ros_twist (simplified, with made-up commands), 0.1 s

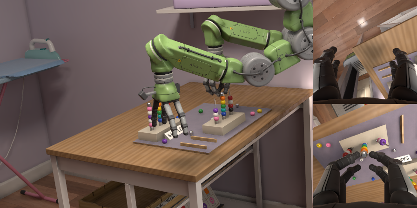R 444 -8 152, 0 0 -100, 35 94 0, 20, tips 18 -18 146, 18 18 146, -18 18 146, -18 -18 146. L 408 435 157, 0 -1 -100, 84 -54 0, 126, tips 18 74 147, 18 -74 147, -18 -74 147, -18 74 147. Base. Camera -432 1773 676, 53 -80 -27, -85 -52 -11

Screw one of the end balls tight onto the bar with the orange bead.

right_twist: {linear: {x: -0.008, y: 0.031, z: -0.008}, angular: {x: -0.06, y: -0.01, z: 2.12}}
right_gripper: {position: 0.020}
right_thumb: {thumb_x: 0.000, thumb_y: 0.000, thumb_z: 0.000}
right_index: {index_x: 0.000, index_y: 0.000, index_z: 0.000}
right_middle: {middle_x: 0.000, middle_y: 0.000, middle_z: 0.000}
right_ring: {ring_x: 0.000, ring_y: 0.000, ring_z: 0.000}
left_twist: {linear: {x: 0.000, y: 0.000, z: 0.000}, angular: {x: 0.00, y: 0.00, z: 0.00}}
left_gripper: {position: 0.126}
left_thumb: {thumb_x: 0.000, thumb_y: 0.000, thumb_z: 0.000}
left_index: {index_x: 0.000, index_y: 0.000, index_z: 0.000}
left_middle: {middle_x: 0.000, middle_y: 0.000, middle_z: 0.000}
left_ring: {ring_x: 0.000, ring_y: 0.000, ring_z: 0.000}
cmd_vel: {linear: {x: 0.000, y: 0.000}, angular: {z: 0.00}}
